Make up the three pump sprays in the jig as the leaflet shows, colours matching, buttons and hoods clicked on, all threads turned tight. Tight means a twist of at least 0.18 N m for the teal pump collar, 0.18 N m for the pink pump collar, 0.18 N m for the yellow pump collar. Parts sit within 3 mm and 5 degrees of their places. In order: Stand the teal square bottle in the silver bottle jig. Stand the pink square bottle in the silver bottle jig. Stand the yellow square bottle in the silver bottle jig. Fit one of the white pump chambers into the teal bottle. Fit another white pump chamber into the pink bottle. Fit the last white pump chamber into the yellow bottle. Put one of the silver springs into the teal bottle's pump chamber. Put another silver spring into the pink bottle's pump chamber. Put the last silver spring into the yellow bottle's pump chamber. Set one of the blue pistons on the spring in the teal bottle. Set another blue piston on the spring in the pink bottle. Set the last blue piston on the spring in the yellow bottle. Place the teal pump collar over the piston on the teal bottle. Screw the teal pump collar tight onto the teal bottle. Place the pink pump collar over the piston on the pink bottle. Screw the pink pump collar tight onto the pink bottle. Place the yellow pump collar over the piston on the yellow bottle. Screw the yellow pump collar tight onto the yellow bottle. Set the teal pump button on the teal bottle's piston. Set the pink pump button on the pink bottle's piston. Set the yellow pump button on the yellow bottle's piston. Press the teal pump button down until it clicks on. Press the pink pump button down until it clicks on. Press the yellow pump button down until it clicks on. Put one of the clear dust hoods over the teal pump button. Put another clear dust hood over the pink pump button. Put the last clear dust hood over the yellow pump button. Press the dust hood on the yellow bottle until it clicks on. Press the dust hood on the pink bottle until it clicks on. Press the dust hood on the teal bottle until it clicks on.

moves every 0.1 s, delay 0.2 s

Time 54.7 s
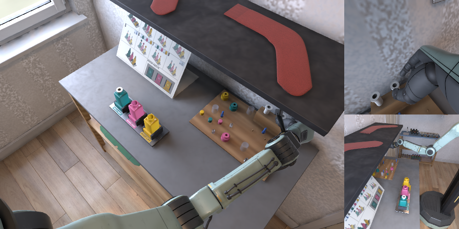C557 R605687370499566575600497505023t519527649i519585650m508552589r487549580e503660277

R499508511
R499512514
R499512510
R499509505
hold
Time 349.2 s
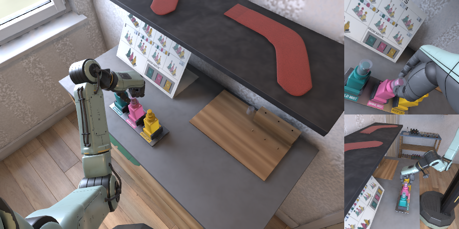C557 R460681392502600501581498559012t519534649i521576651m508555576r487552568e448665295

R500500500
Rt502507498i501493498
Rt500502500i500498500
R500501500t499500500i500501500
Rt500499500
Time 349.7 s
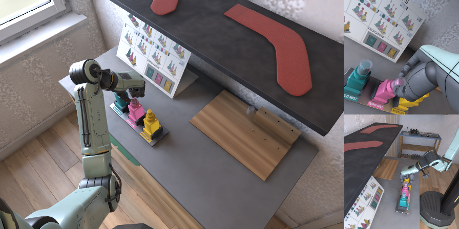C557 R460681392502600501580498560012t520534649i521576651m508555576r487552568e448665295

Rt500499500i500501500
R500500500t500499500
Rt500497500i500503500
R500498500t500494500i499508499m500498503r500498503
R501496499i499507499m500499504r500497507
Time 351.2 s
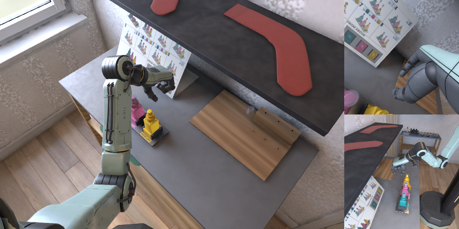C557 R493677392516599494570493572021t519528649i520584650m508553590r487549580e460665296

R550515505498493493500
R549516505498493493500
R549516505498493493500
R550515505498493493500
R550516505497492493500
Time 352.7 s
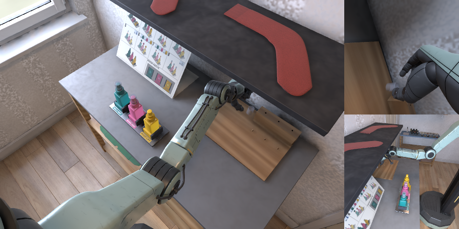C557 R576703399552585491532491594021t519528649i520584650m508553590r487549580e492653303

hold
hold
hold
hold
hold
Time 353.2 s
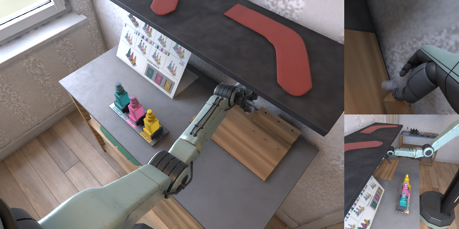C557 R580704399553585492531490594021t519528649i520584650m508553590r487549580e495651304

R504510499
R507518498
R506519498
R504514498
R501508498
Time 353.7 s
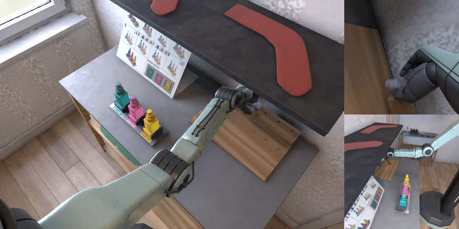C557 R582710399553585492532490594021t519528649i520584650m508553590r487549580e496649305

hold
hold
Rt500505500i500497500
Rt500506500i500495500
Rt500506500i500495500
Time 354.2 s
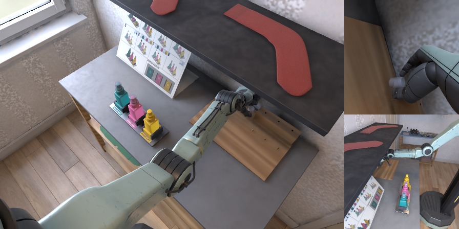C557 R582712398553585492531490594021t519528649i520584650m508553590r487549580e497649305

Rt500506500i501495500
Rt500505500i501495500
Rt500502499i500498499
Rt500505498i500495498m500500498r500500498
Rt501508497i501492498m500499496r500500496
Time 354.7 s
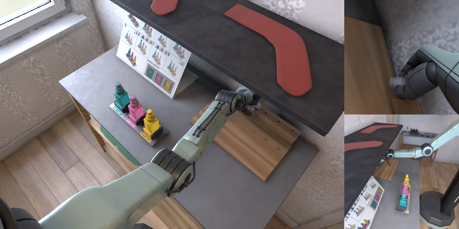C557 R582712398553585492531490594011t519535650i521579651m508553590r487549580e497649305

R496493499
R490482498m500500496r500500496
R481477495500498500500m500500496r500500497
R472478493500495500500m500500496r500500497
R465481491499493500500m500500496r500501497
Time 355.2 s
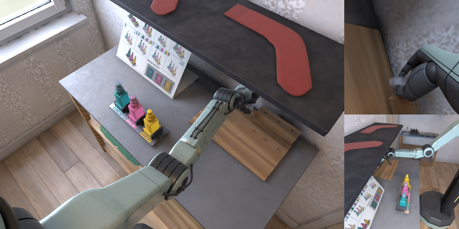C557 R578706398553585493530489595010t520536648i521578650m508553584r487549574e493653301

R459482491499493500500
R455483489500492500500m500500496r500501497
R452482489500492500500
R452482488499492501500m500501497r500501497
R451483489499492501500
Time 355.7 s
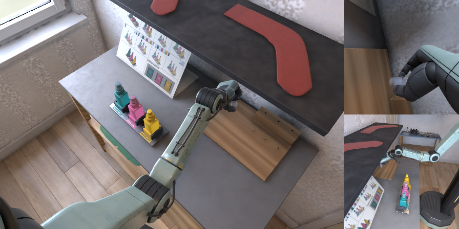C557 R558697393554584500518489598010t520536648i521578650m509553578r487550570e483663292

R452484489499492501500
R452483489499491500500
R451483489499491500500
R451483488500492501500
R452483488500492501500
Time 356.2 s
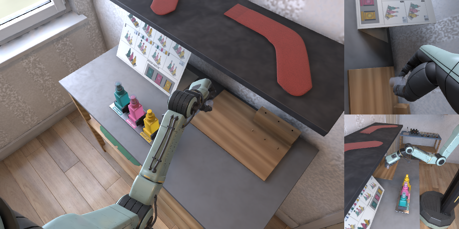C557 R531687387553584508501489599011t520536648i521578650m509554576r487551568e471670281

R452483489499492501500
R451484489499492501500
R451484489499491500500
R451484489499491500500
R451486489500491501500
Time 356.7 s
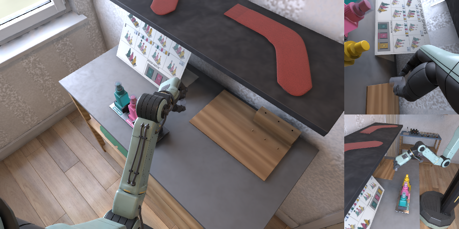C557 R504677381551584516486489598011t520536648i521578650m509554576r487551568e463674272

R452489489500492501500
R458494491499494501500
R465500493
R480502496
R493502499500500500500
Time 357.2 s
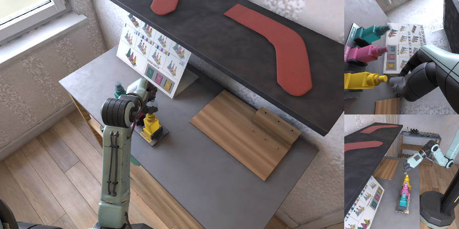C557 R479671375548584523473490596011t520536648i521578650m509554576r487551568e457675266

hold
R501500500
hold
hold
R501502499
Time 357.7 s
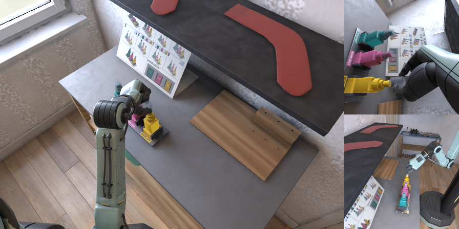C557 R476672375548584523473490596011t520536648i521578650m509554576r487551568e456675265

R503504499500500501500
R503507499
R501510499
R499511500
R499510500
R500507500
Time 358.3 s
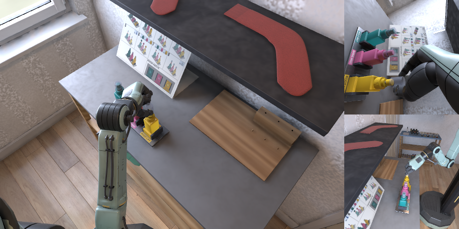C557 R477675374548585523473490596011t520536648i521578650m509554576r487551568e456676263

R500506500
R500504500500503500500
R500502500500506500500
R499500501500508500500
R500500501500509500500
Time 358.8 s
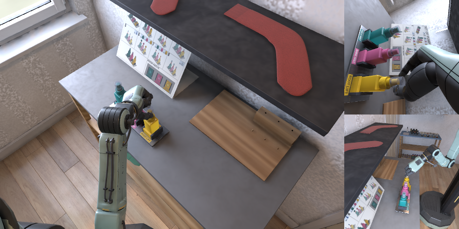C557 R476679374548585521476490596011t520536648i521578650m509554576r487551568e456676261

R500501501500511500500
R500501502500513500500
R499500502500515499500
R499500502500516499500t502507499r500501499
R499500502499516500500
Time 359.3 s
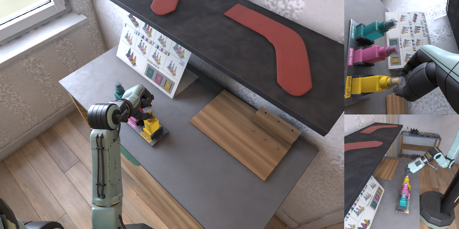C557 R477679375552585511496490599011t520536648i521578650m509554576r487551568e454675265

R500500502500516500500
R500501502500517500500
R500501501500517500500
R500501502500516500500
R500502502499516500500
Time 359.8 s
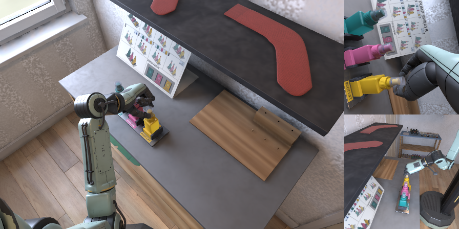C557 R476679375552585494528490595011t520536649i521578650m509554576r487552567e451673275

R500502502499516500500
R501502502500515500500
R501502501500512500500
R500501500500509500500
R500501501500506500500
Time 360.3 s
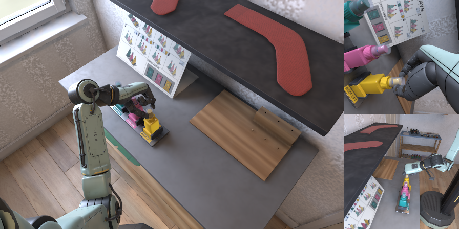C557 R476680375548585479555490583011t521536649i521578650m509554576r487552567e449670284

R501501501500504500500
R500502500
R500501500
hold
hold
